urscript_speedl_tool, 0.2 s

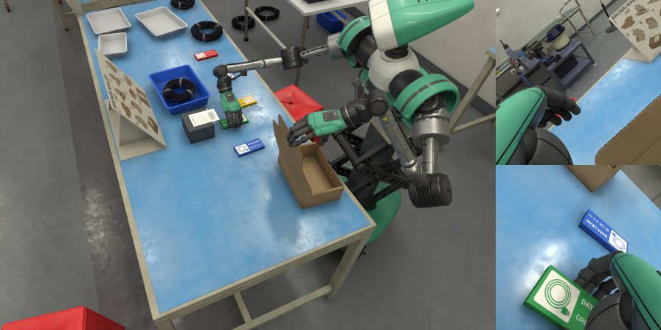R -43 1030 1144, 0 100 0, 45 0 -89, 50, tips 15 15 124, 21 80 125, 4 80 125, -13 79 122, -27 80 109. L 182 704 703, -26 96 8, 96 26 5, 83, tips 15 3 124, 21 -96 126, 4 -96 125, -13 -96 122, -28 -97 106. Base. Camera 1794, 1 76 65, 100 -1 0

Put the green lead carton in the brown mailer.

speedl(in_tool([0.000, 0.000, 0.000, 0.00, 0.00, 0.00]), a=5) # right
rq_move(161) # right
set_thumb([0.000, 0.000, 0.000]) # right
set_index([0.000, -0.007, -0.002]) # right
set_middle([0.000, 0.000, 0.000]) # right
set_ring([0.004, -0.009, -0.004]) # right
set_little([0.000, -0.015, 0.000]) # right
speedl(in_tool([0.000, 0.000, 0.000, 0.00, 0.00, 0.00]), a=5) # left
rq_move(33) # left
set_thumb([0.000, 0.000, 0.000]) # left
set_index([0.000, 0.000, 0.000]) # left
set_middle([0.000, 0.000, 0.000]) # left
set_ring([0.000, 0.000, 0.000]) # left
set_little([0.000, 0.000, 0.000]) # left
set_base([0.000, 0.000, 0.00])
